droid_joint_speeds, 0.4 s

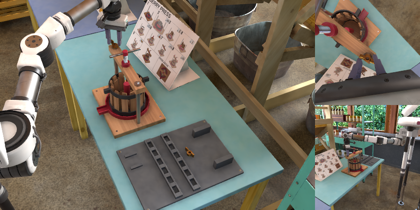R joints -72 100 89 47 83 97 151, 691 505 263, 0 0 -100, -80 60 0, 32. Torso joints 682. Base. Camera 339 -625 1135, 31 61 -73, 91 -42 3

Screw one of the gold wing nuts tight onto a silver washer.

[0.00, 0.00, 0.00, 0.00, 0.00, 0.00, 0.00, 0.60, 0.000, 0.000, 0.000, 0.000]
